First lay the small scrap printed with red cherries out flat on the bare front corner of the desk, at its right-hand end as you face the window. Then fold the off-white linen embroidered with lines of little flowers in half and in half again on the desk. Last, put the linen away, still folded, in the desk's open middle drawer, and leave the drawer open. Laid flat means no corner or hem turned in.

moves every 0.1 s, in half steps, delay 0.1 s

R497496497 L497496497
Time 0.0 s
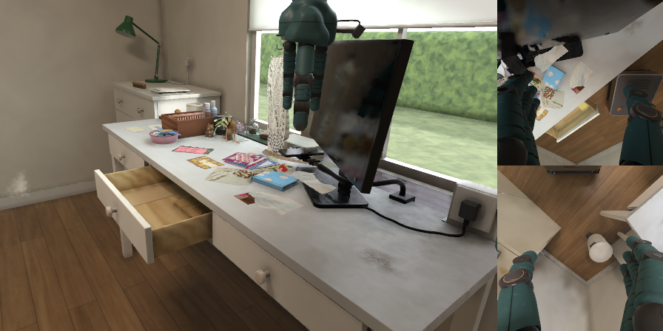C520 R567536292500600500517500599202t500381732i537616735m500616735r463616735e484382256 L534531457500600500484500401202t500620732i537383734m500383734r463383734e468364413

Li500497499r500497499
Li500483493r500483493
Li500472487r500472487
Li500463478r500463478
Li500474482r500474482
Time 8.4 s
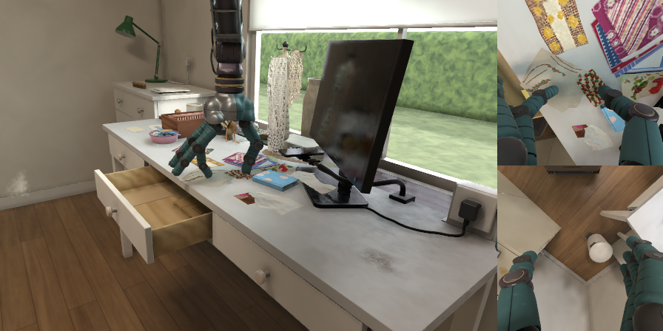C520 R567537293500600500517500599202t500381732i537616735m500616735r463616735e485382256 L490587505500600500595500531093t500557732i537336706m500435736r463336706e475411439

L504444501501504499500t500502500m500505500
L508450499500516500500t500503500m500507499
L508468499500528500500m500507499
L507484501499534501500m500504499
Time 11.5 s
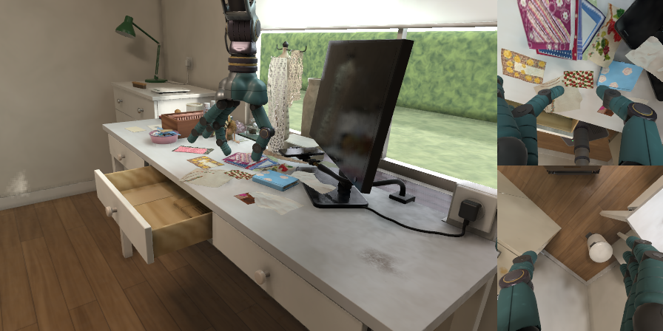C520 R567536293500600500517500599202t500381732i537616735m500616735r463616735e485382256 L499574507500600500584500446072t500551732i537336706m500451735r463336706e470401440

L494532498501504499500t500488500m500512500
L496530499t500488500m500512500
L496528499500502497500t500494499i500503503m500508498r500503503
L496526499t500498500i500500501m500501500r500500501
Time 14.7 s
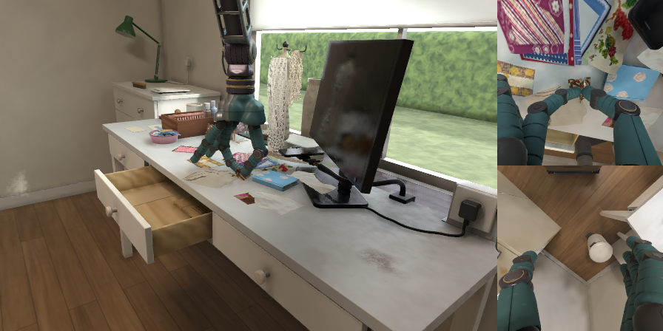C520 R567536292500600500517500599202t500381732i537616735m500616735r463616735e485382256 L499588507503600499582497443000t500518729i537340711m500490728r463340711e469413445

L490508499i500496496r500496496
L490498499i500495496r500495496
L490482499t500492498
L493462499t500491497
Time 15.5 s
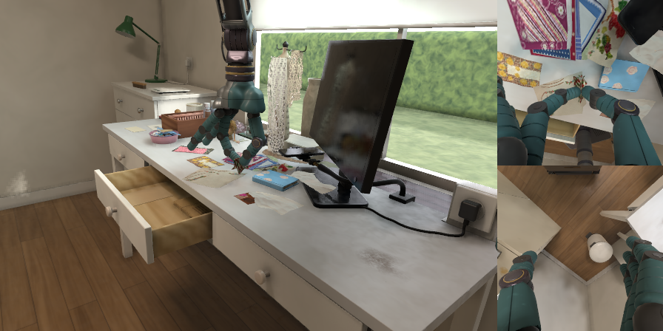C520 R567536292500600500517500599202t500381732i537616735m500616735r463616735e485382256 L498577505502600500583499444000t500517729i537334705m500490728r463334705e469404442

L497462452e503462479
L498474460i500501500r500501500
L498484475
Li500502502r500502502
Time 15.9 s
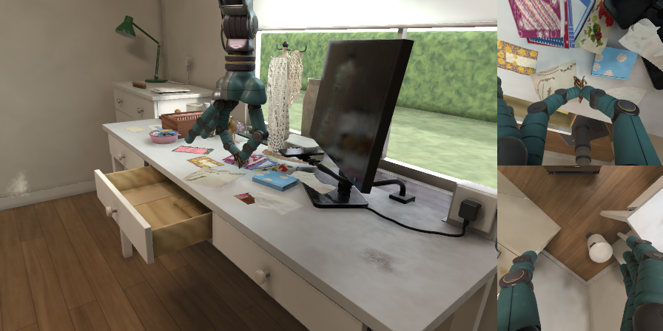C520 R567536293500600500517500599202t500381732i537616735m500616735r463616735e485382256 L498571497501600500583499444000t500517729i537334705m500490728r463334705e469394437

hold
hold
hold
hold
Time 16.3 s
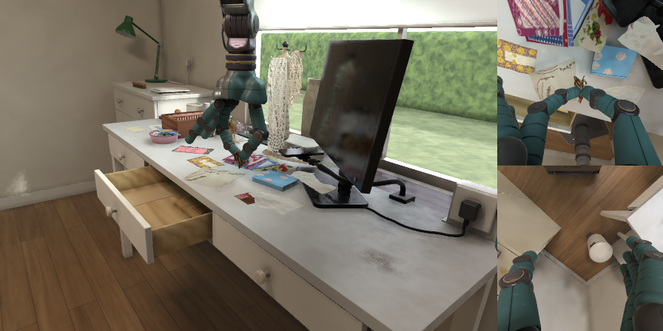C520 R567536293500600500517500599202t500381732i537616735m500616735r463616735e484382256 L498571497501600500583499444000t500517729i537335706m500490728r463335706e469393437

Li500500499r500500499
hold
Li500500499r500500499
hold
hold
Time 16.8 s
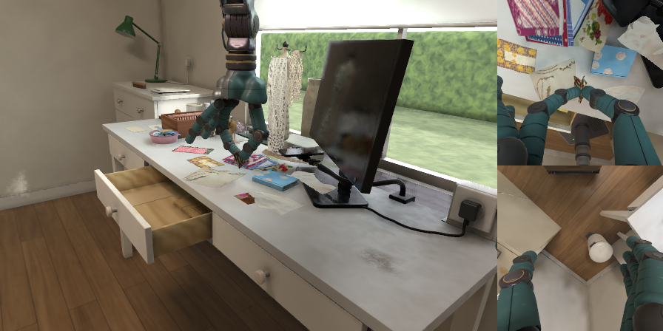C520 R567536292500600500517500599202t500381732i537616735m500616735r463616735e484382256 L498571497501600499583499444000t500517729i537336706m500490728r463336706e469393437

Li500500501r500500501
hold
L498496496
L499496486
L501496472
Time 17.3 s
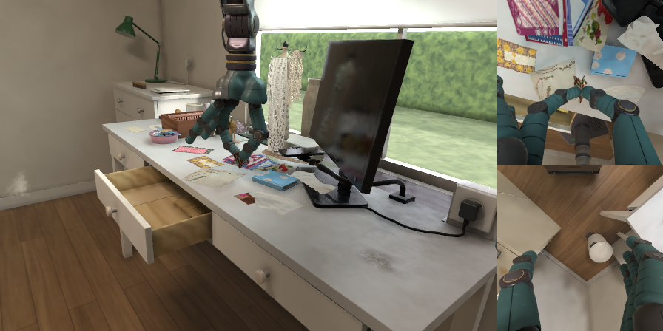C520 R567536293500600500517500599202t500381732i537616735m500616735r463616735e484382256 L498571496501600499583499444000t500517729i537336706m500490728r463336706e469393437

L505496446
L509496420500502500500
L511496400502504501500
L513494391
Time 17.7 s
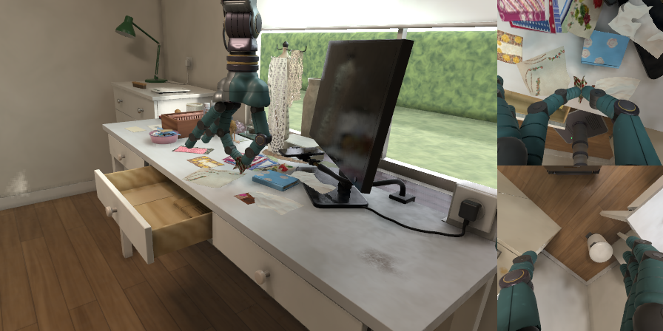C520 R567536292500600500517500599202t500381732i537616735m500616735r463616735e484382256 L500571483501600499582499443000t500517729i537336707m500490728r463336706e471389433

R497496497 L514494387499502502500
L514496390
L517498393499502501500
L525498394499504501500
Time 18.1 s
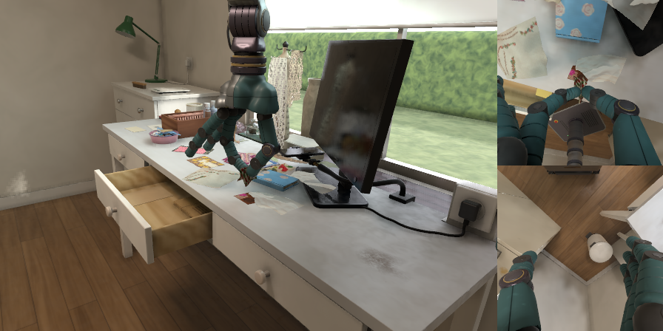C520 R567536292500600500517500599202t500381732i537616735m500616735r463616735e484382256 L504571460501600500581499442000t500517729i537336707m500490728r463336707e476382422

L532498395
L539496396497504500500
L545498398
R497496500 L549498402499504501500
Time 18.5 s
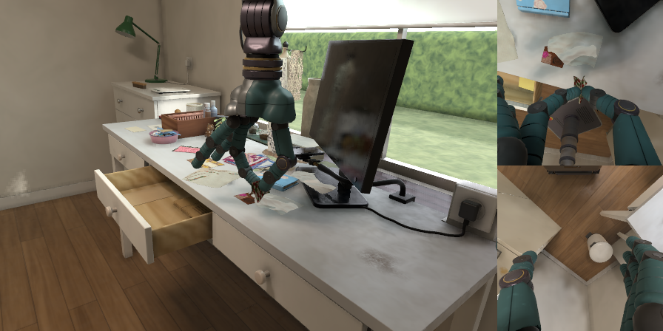C520 R567536292500600500517500599202t500381732i537616735m500616735r463616735e484382256 L511571438501600500580499440000t500517729i537336707m500490728r463336707e483379410

L555498404
L558498407499504501500
L559498408
L561498410e535514427
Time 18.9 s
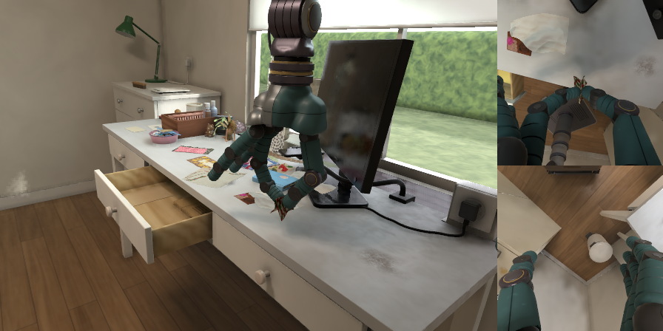C520 R567536293500600500517500599202t500381732i537616735m500616735r463616735e484382256 L524571418500600499578500438000t500517729i537336707m500490728r463336707e492379393

L561498407499504499500
L561500410500504497500
L567502415501504499500
L576506423
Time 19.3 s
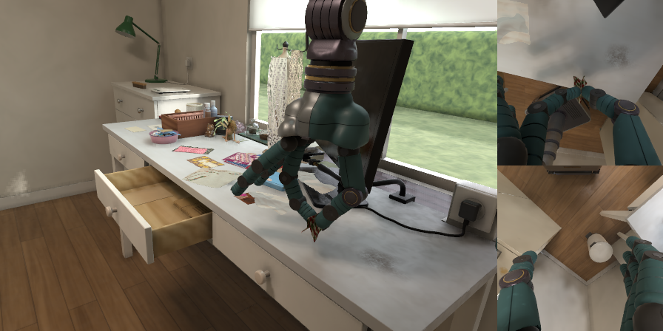C520 R567536293500600500517500599202t500381732i537616735m500616735r463616735e484381256 L537572398500600499577499437000t500517729i537336707m500490728r463336707e498382377

L585510437
L590514449
L581522462
L563532471
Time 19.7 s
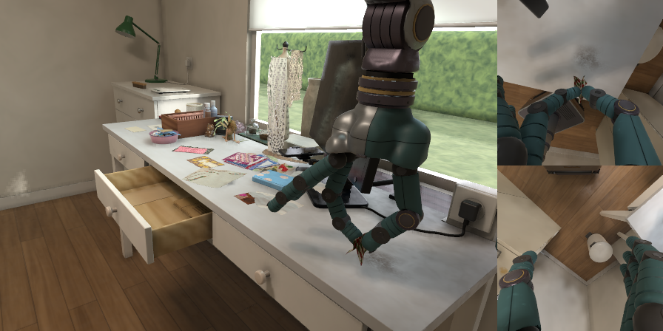C520 R567536293500600500517500599202t500381732i537616735m500616735r463616735e484381256 L556575386499600500577501436000t500517729i537336707m500490728r463336707e505390361

L533540484
L510542495
L496536502
L496526502
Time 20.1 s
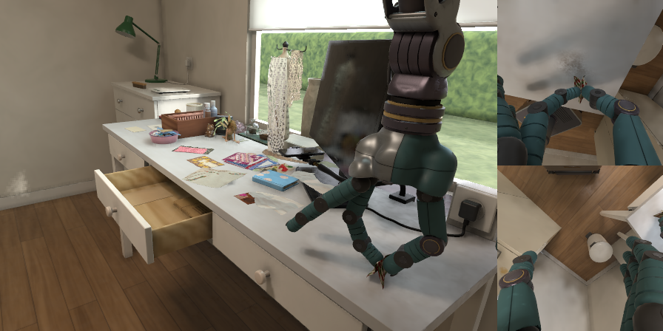C520 R567536292500600500517500599202t500381732i537616735m500616735r463616735e484381256 L563584383499600500577501436000t500517729i537336707m500490728r463336707e509401356

L496520502
L496518502
L497510500
hold
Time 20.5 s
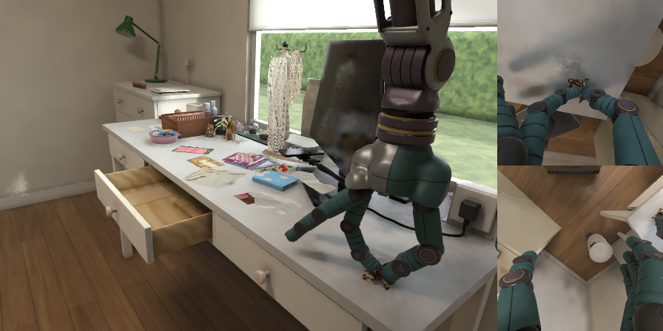C520 R567536292500600500517500599202t500381732i537616735m500616735r463616735e484381256 L563588383501600499577499436000t500517729i537336707m500489728r463336707e510405358

Lm500511496
R498498499
Lt500511503m500485507
Lt500520504m500476508
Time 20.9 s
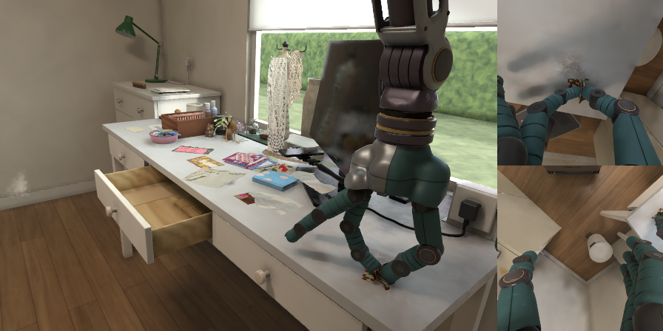C520 R567536293500600500517500599202t500381732i537616735m500616735r463616735e485382256 L563588383501600499577498436000t500517729i537336707m500489728r463336707e510404359

L494506500t500528504m500468507
L494504498t500533504m500471505
Lt500528502m500474503
Lt500520501m500479503
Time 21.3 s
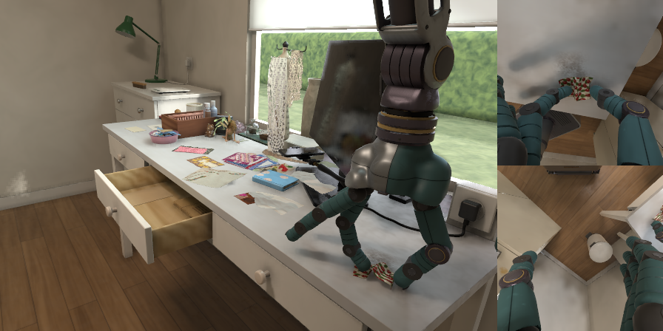C520 R567536292500600500517500599202t500381732i537616735m500616735r463616735e485382256 L563587383501600499577499436048t500542732i537336707m500466733r463336707e510404359

L493510499t500511501m500483503
Lt500504501
Lt500507500m500491502
Lt500492498i500505505m500512498r500505505
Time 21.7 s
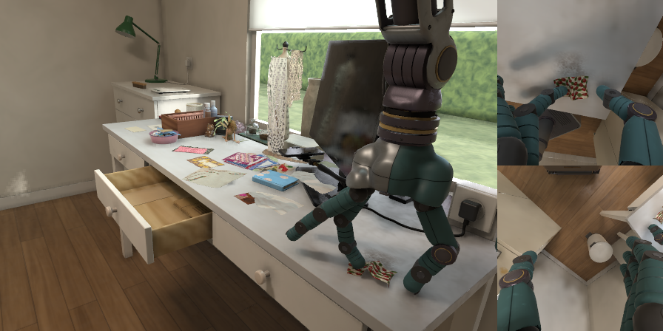C520 R567536292500600500517500599202t500381732i537616735m500616735r463616735e485382256 L563587382501600500577499436068t500553732i537336707m500457734r463336707e510404358

Lt500481496i500510508m500526493r500510508
Lt500475494i500510508m500533490r500510508
L490506502t500477495i500510508m500525492r500510508
L490490502t500483497i500510507m500514497r500510507
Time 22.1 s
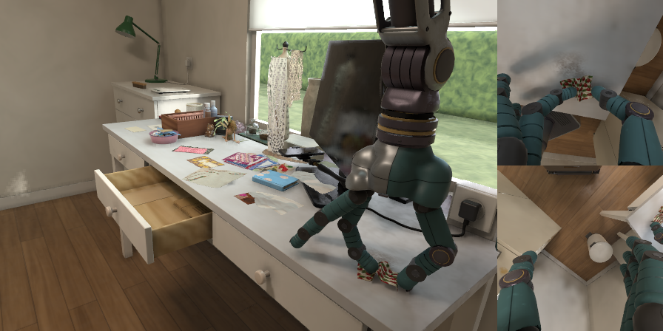C520 R567536292500600500517500599202t500381732i537616735m500616735r463616735e484382256 L563588382502600499577498436024t500538728i537346715m500485726r463346715e510404359

L496470499t500492501i500511507m500501503r500511507
L509452490496500496500t500500503i500511507m500493506r500511507
L520446480492500491500t500505504i500511507m500488507r500511507
L523456480491500489500t500506504i500480486m500480507r500480486
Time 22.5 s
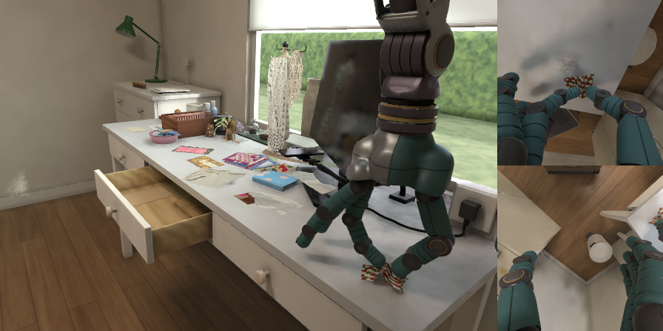C520 R567536292500600500517500599202t500381732i537616735m500616735r463616735e484381256 L564582381504600497577495436013t500528728i537359724m500487729r463359724e509400360

L523468480492500491500t500510503i500479485m500479505r500479485
L513484488494500495500t500510501i500481486m500483502r500481486
Lt500507501i500491492r500491492
hold
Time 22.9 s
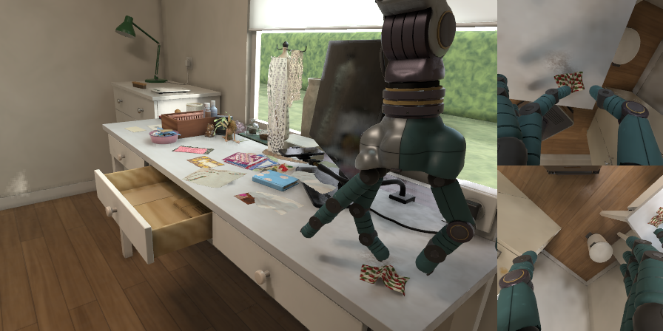C520 R567536292500600500517500599202t500381732i537616735m500616735r463616735e484381256 L569577378509599493576489436045t500538732i537339709m500465734r463339709e506394365

Li500498498r500498498
hold
L504500496
L511508491
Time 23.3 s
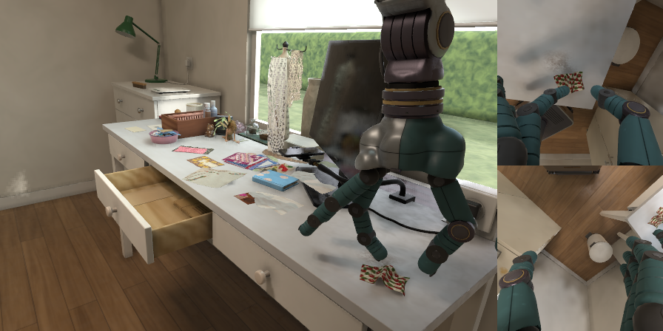C520 R567536293500600500517500599202t500381732i537616735m500616735r463616735e484381256 L569577378509599492576488436049t500540732i537336707m500462734r463336707e506394366

L516516488
L516522488
L511524491
L502524494
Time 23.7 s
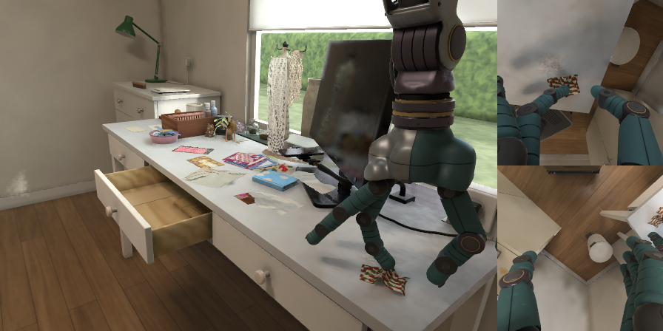C520 R567536292500600500517500599202t500381732i537616735m500616735r463616735e484381256 L573582376509599492576489436049t500540732i537336707m500462734r463336707e508399364

L499522499
L497516500
L497498500
L499476499
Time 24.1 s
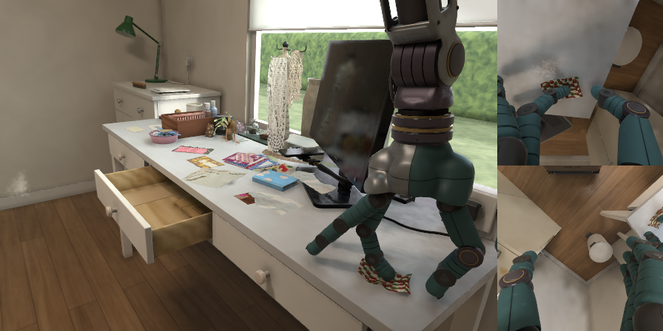C520 R567536293500600500517500599202t500381732i537616735m500616735r463616735e484381256 L573586376509599493576489436048t500540732i537336707m500463734r463336707e510404364

L493448502
L482426508
L455432521502500504500
L427454537506500508500e480456504
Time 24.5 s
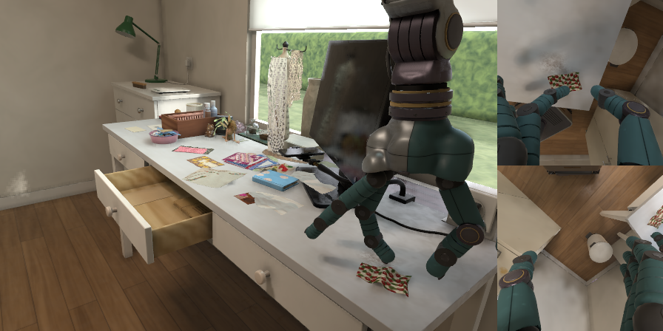C520 R567536293500600500517500599202t500381732i537616735m500616735r463616735e484381256 L570575377510599493576488436049t500540732i537336707m500463734r463336707e507395364

L409470548508500509500e483466507
L407474551506500511500
L411476547505500510500
L422478540505500510500
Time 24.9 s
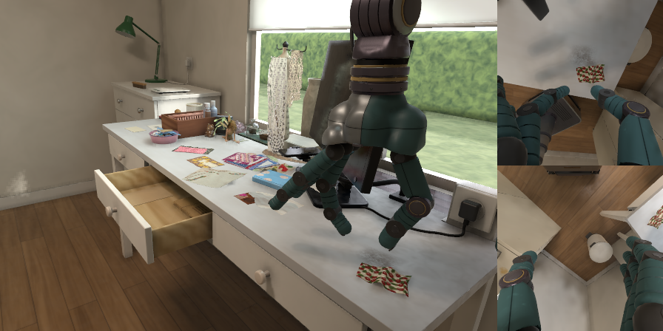C520 R567536292500600500517500599202t500381732i537616735m500616735r463616735e484382256 L552569387505600497577495436049t500540732i537336707m500463734r463336707e501384367

L441484531505500510500
L460488518
L481494507
L490496502502500504500
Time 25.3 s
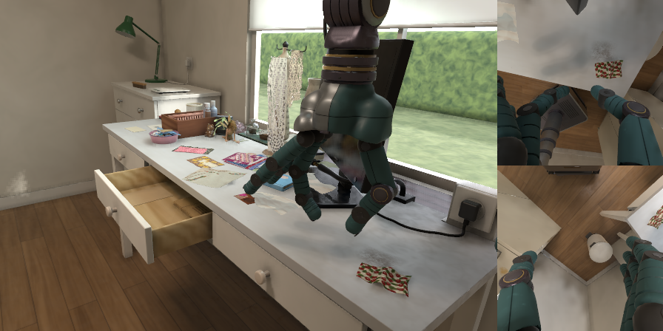C520 R567536292500600500517500599202t500381732i537616735m500616735r463616735e484382256 L541567393501600499577499436049t500540732i537336707m500463734r463336707e498379369

hold
hold
L499496499t500501500
Lt500510503i500505504m500490503r500505504
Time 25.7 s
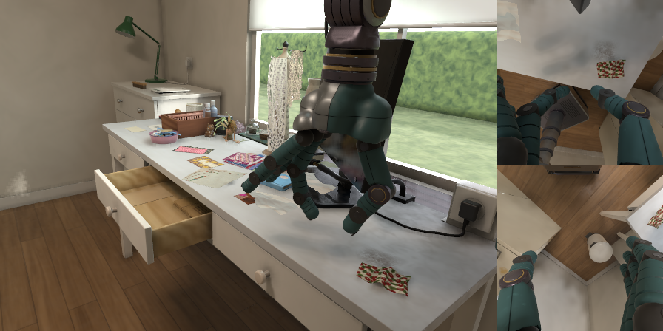C520 R567536292500600500517500599202t500381732i537616735m500616735r463616735e484382256 L541567393500600500577500436049t500540732i537336707m500463734r463336707e498379368

Lt500530507i500519515m500473505r500519515
Lt500560505i500530521m500446505r500529521
Lt500566498i500532520m500441500r500532520
Lt500546494i500525513m500457495r500524513
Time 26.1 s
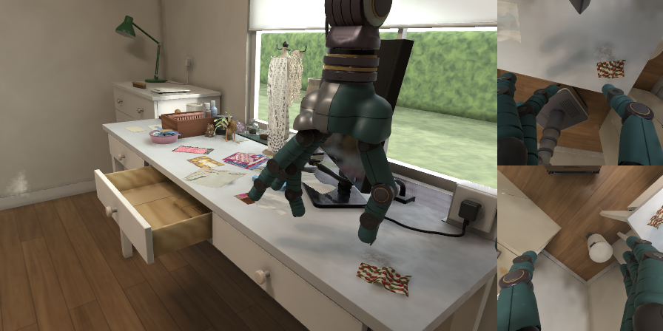C520 R567536293500600500517500599202t500381732i537616735m500616735r463616735e484382256 L541567393500600500577500436132t500581740i537359724m500421741r463358724e498379368

Lt500522494i500518507m500473494r500517507
Lt500510496i500511503r500511503
Lt500507498r500507502
Lt500507498
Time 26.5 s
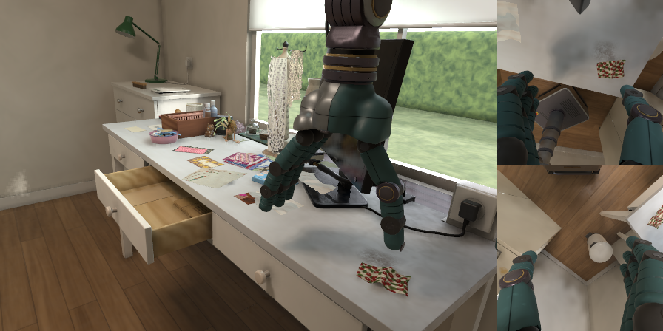C520 R567536292500600500517500599202t500381732i537616735m500616735r463616735e484382256 L541567393500600500577500436201t500614734i537383734m500385735r463382734e498379368

L495496503t500494498i500505500m500504499r500505500
L488496511t500489499i500510500m500510499r500510500
L478496525500498500500t500490500i500513501m500511500r500512500
L466496542500496500500t500492500i500512500m500512500r500511500
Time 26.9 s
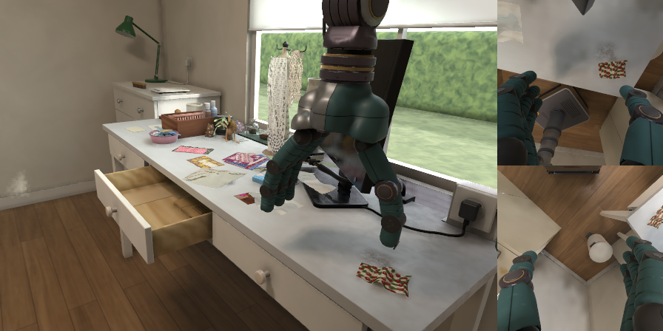C520 R567536292500600500517500599202t500381732i537616735m500616735r463616735e484382256 L540567395500600500577500436189t500609732i537392735m500392735r463391735e498379369

L457494552500496500500t500493500i500512500m500512500r500511500
L451494558500496500500t500494500i500511500m500512500r500511500
L451494558500496500500t500494500i500511500m500512500r500511500
L453494560500496500500t500493500i500511500m500512500r500511500
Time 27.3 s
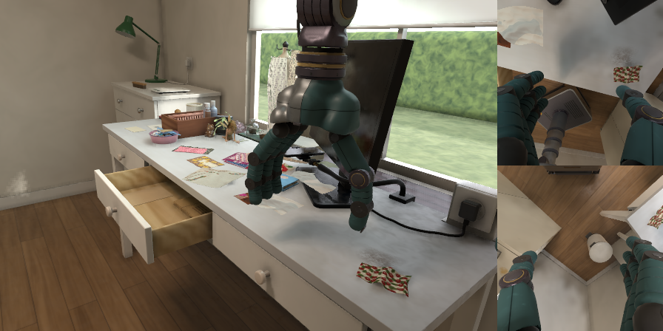C520 R567536293500600500517500599202t500381732i537616735m500616735r463616735e484382256 L531567407500600500579500438166t500601733i537407735m500407735r463406735e495377378

L453494560500496500500t500492499i500511500m500512500r500511500
L453496560500496500500t500492499i500512500m500512500r500511500
L454496558500494500500t500491499i500512500m500512500r500511500
L456496559t500490500i500512500m500512500r500511500
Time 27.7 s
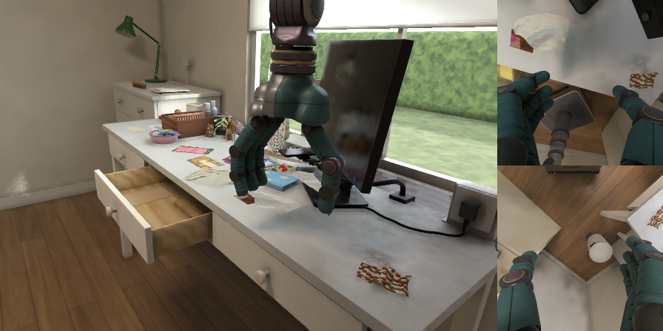C520 R567536293500600500517500599202t500381732i537616735m500616735r463616735e484382256 L521566420500600500580500440141t500592732i537422735m500422735r463420735e490375390

L456494562500496500500t500490500i500512500m500512500r500511500
L456494562500496500500t500489500i500512500m500512500r500512500
L457496561501496501500t500489500i500512500m500512500r500512500
L459496562501496501500t500489500i500512500m500512500r500512500
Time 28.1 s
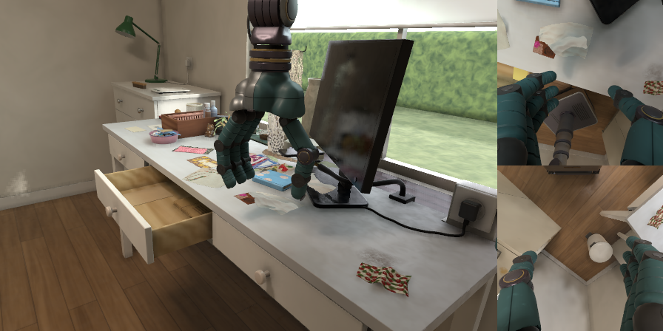C520 R567536293500600500517500599202t500381732i537616735m500616735r463616735e484382256 L512566433500600500582500443115t500580732i537436735m500437735r463434735e485375402

L460498563500494500500t500489500i500512500m500512500r500512500
L460498563t500489500i500512500m500512500r500512500
L460498563500496500500t500488500i500512500m500512500r500512500
L462496565501496501500t500488500i500512500m500512500r500512500e479512542
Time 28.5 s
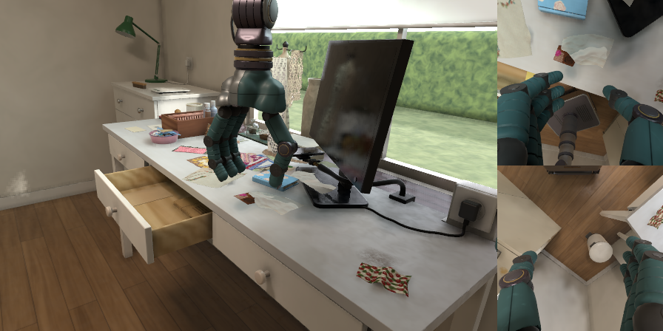C520 R567536293500600500517500599202t500381732i537616735m500616735r463616735e484382256 L504567447500600499584500445087t500567732i537451735m500452735r463449735e480376411

L463498566503496500500t500488500i500505500m500505500r500513500e479514542
L463498566501496499500t500488500i500505500m500505500r500506500
L460498563500494500500t500488500i500504500m500503500r500505500
L462498565t500488500
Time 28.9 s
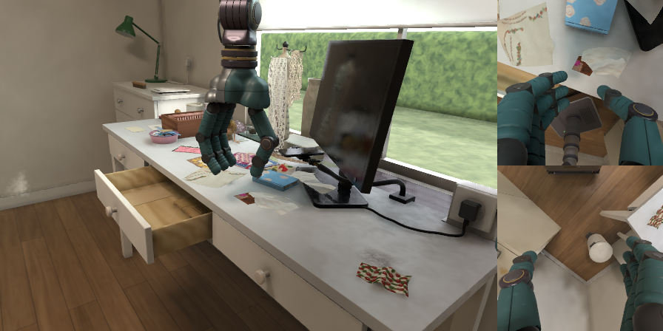C520 R567536292500600500517500599202t500381732i537616735m500616735r463616735e484382256 L496567462500600500585500448064t500553732i537460735m500461735r463461735e474377421

L463498563501496498500t500488500
L462498565501496499500t500496499i500503499m500503499r500503499
L462498565501496499500t500499500i500501500m500501500r500500499
L463498566501496499500t500499500r500501500
